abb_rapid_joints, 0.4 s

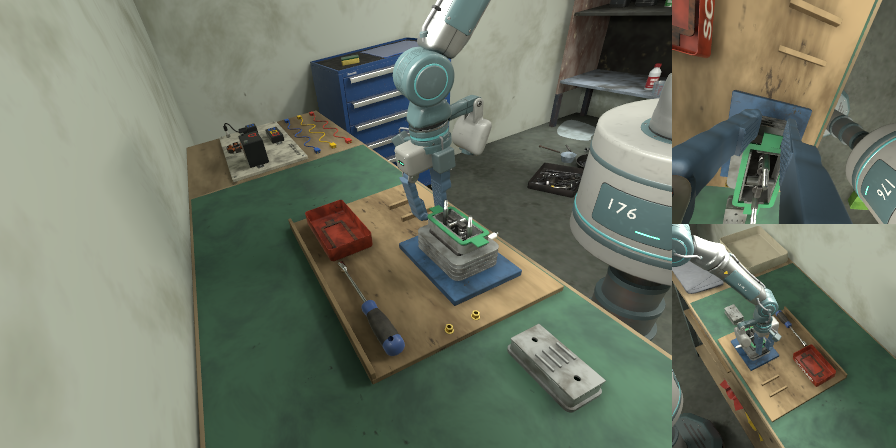R joints 22 36 110 -2 41 -103, 481 -189 938, -12 2 -99, -99 12 12, 29. Torso joints 243. Base. Camera 862 238 1317, -29 -77 -57, -87 46 -16
MoveAbsJ [21.9,36.3,109.5,-2.5,41.0,-103.3], vmax, fine, tool0;
g_MoveTo 29.2;
Set_torso [243.3];
Set_base [0.0,0.0,0.0];

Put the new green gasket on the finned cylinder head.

MoveAbsJ [21.9,35.9,109.6,-2.7,41.3,-103.1], vmax, fine, tool0;
g_MoveTo 28.6;
